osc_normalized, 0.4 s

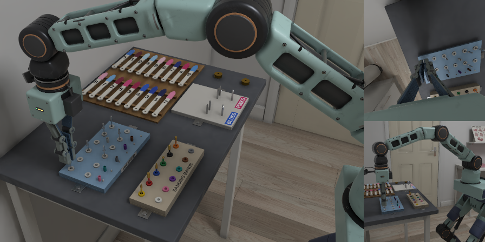R 681 9 61, 0 0 -100, -16 -99 0, 3. Base. Camera 272 603 686, 19 -77 -61, -96 -26 2

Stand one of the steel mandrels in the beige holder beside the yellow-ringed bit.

[-0.032, 0.003, 0.182, 0.000, 0.000, 0.000, 1.00, 0.000, 0.000, 0.000]
